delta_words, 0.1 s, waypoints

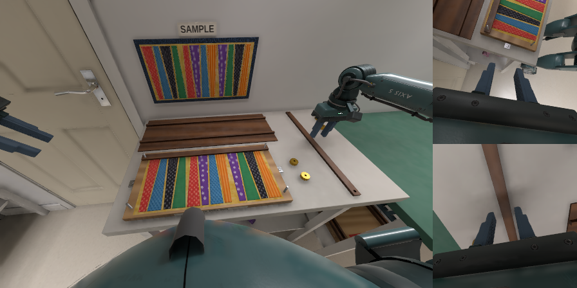R 393 362 419, 0 100 0, -99 0 -11, 34. L -388 221 223, 56 82 11, 20 0 -98, 35. Base. Head -8 45. Camera 414, 0 71 71, 100 0 0

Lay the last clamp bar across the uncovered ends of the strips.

R down 38 tipaway 0 L right 1 tipaway 0 B500500500 E500498
